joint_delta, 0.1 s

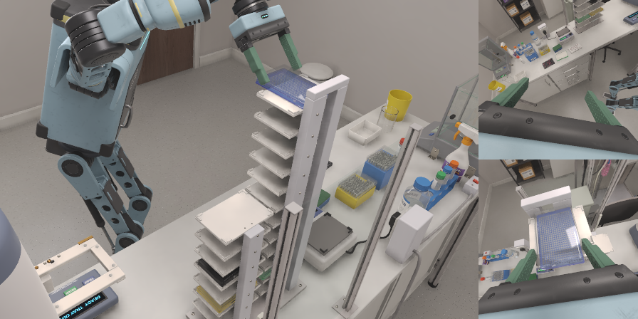R joints -4 132 44 76 -89 88 55, 509 -526 623, 50 -46 -73, -70 -72 -3, 88. L joints 46 78 25 125 -58 90 -35, 319 327 502, 47 -61 -63, -87 -22 -44, 110. Torso joints 482. Camera 415 -1356 1022, 3 80 -60, 100 2 8

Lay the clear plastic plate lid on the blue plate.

R493510499485509512485482 L500500501500500500500500
